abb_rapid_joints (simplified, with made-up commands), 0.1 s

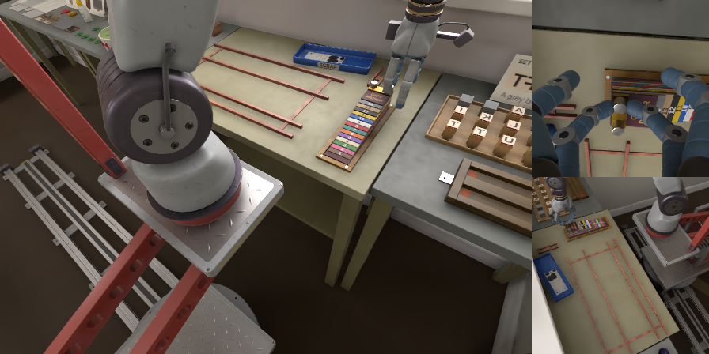R joints 25 28 116 0 35 150, 748 -203 853, 1 0 -100, -100 -8 -1, 82, tips 18 -49 147, 18 50 147, -18 13 144, -18 -14 144. Torso joints 351. Base. Camera 175 -313 1225, 43 44 -78, 60 -79 -11
MoveAbsJ [24.6,28.2,116.0,0.4,35.1,150.2], v10, fine, tool0;
g_MoveTo 82.5;
Set_thumb [18.2,-48.9,146.6];
Set_index [18.4,49.5,146.7];
Set_middle [-18.4,12.9,144.3];
Set_ring [-18.4,-14.1,144.3];
Set_torso [350.6];
Set_base [0.0,0.0,0.0];

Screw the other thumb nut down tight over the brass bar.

MoveAbsJ [24.7,27.8,116.8,-0.1,34.9,167.5], v40, fine, tool0;
g_MoveTo 82.8;
Set_thumb [18.2,-49.6,146.6];
Set_index [18.4,49.7,146.6];
Set_middle [-18.4,6.4,142.0];
Set_ring [-18.4,-6.3,141.6];
Set_base [0.1,0.3,0.0];
